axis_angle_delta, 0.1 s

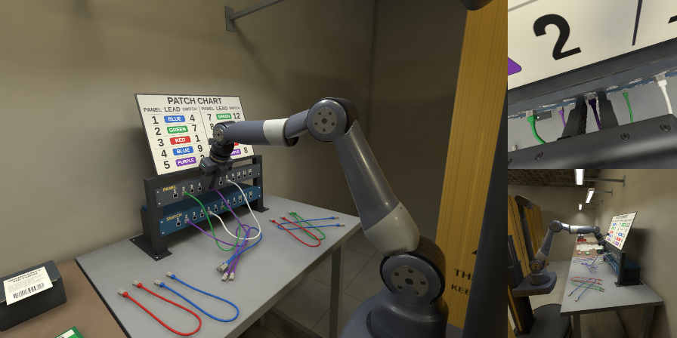R 693 52 1041, 50 0 -87, -2 -100 0, 19. Base. Camera -26 585 1298, 66 -71 -22, -74 -68 -3

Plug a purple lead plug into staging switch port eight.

position: -0.3 0.0 0.5; rotation: 0.03 -1.00 -0.06 0.1; gripper: 2.5
base: 0.0 0.0 0.0
